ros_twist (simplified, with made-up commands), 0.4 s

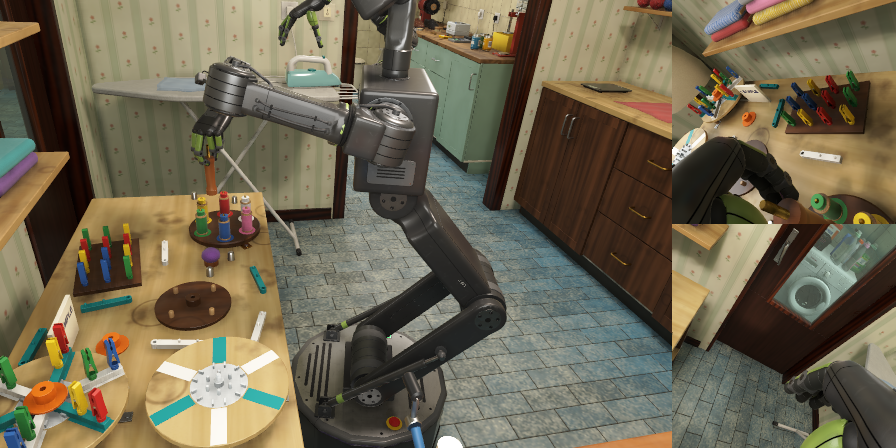R 287 -401 1207, 0 0 -100, 100 0 0, 96, tips 15 -12 123, 21 106 124, 4 106 125, -13 107 122, -28 104 102. L 464 32 984, 0 0 -100, -40 -92 0, 21, tips 15 -30 124, 23 -65 125, 7 -65 125, -10 -43 56, -22 -42 51. Base. Camera 106 1141 1437, 2 -87 -49, -100 -6 5

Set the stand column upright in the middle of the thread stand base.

right_twist: {linear: {x: 0.000, y: 0.000, z: 0.000}, angular: {x: 0.00, y: 0.00, z: 0.00}}
right_gripper: {position: 0.096}
right_thumb: {thumb_x: 0.000, thumb_y: 0.000, thumb_z: 0.000}
right_index: {index_x: 0.000, index_y: 0.000, index_z: 0.000}
right_middle: {middle_x: 0.000, middle_y: 0.000, middle_z: 0.000}
right_ring: {ring_x: 0.000, ring_y: 0.000, ring_z: 0.000}
right_little: {little_x: 0.000, little_y: 0.000, little_z: 0.000}
left_twist: {linear: {x: -0.071, y: 0.016, z: -0.120}, angular: {x: 0.01, y: 0.00, z: 0.57}}
left_gripper: {position: 0.006}
left_thumb: {thumb_x: 0.000, thumb_y: 0.000, thumb_z: 0.000}
left_index: {index_x: 0.000, index_y: 0.000, index_z: 0.000}
left_middle: {middle_x: 0.000, middle_y: 0.000, middle_z: 0.000}
left_ring: {ring_x: 0.000, ring_y: 0.000, ring_z: 0.000}
left_little: {little_x: 0.000, little_y: 0.000, little_z: 0.000}
cmd_vel: {linear: {x: 0.000, y: 0.000}, angular: {z: 0.000}}
